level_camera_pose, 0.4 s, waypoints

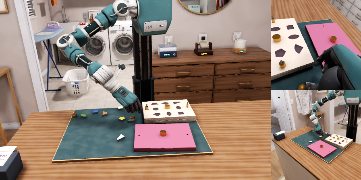R -28 530 1016, 22 91 34, 76 6 -65, 28, tips 15 17 125, 15 77 126, 6 44 74, -10 40 66, -21 39 59. Base. Camera 1495, -2 39 92, 100 4 0
R493632504522591534576506435028t500500500i500500500m500500500r500500500l500500500 B500500500

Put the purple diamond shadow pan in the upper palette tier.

R488642504531575558588500452028
